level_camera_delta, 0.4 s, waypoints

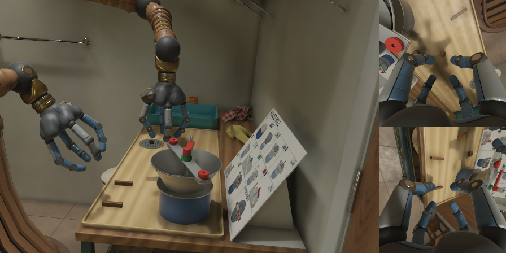R -265 391 870, 62 78 5, 58 -41 -71, 60, tips 0 -39 179, 39 0 179, 0 40 179, -40 0 179. L -63 369 1047, 1 100 0, -98 1 -20, 60, tips 0 40 179, 39 0 179, 0 -40 179, -39 0 179. Base. Camera 1337, 2 31 95, 100 -6 0

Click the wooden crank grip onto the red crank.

R500500500500500500499t500500500i500500500m500500500r500500500 L497579508500513500501t500500500i500500500m500500500r500500500 B500500500
